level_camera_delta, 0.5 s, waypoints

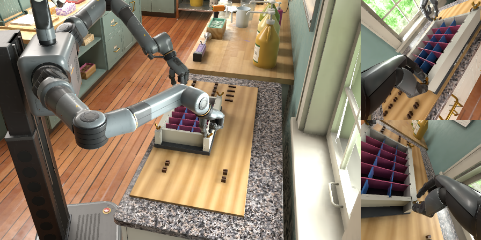R 113 761 1074, 0 100 1, 70 -1 72, 9, tips 22 28 124, 25 64 125, 6 44 75, -13 40 67. L -6 761 1441, 1 100 1, -79 0 61, 8, tips 18 -29 124, 25 -63 125, 6 -44 71, -13 -42 62. Base. Camera 874, 0 55 84, 100 0 0

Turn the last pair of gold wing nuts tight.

R500480499500500500499t495501499i500500500m500500500r500500499 L500479501500500500499t499500500i500500500m500500503r500501505
